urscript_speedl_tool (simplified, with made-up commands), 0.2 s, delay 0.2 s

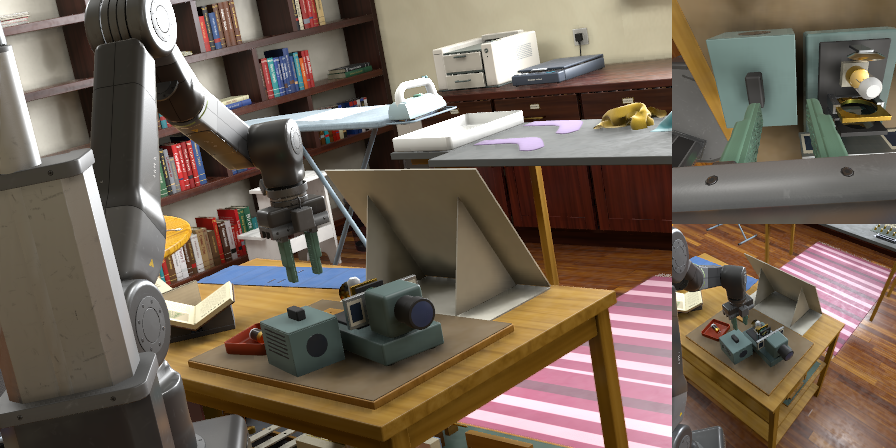R -143 454 1766, 1 100 1, 85 -1 52, 38. Base. Camera 623, -4 21 98, 98 19 0

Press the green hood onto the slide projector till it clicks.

speedl(in_tool([0.000, -0.022, 0.038, -0.03, -0.01, 0.02]), a=5)
rq_move(168)
set_base([0.000, 0.000, 0.00])
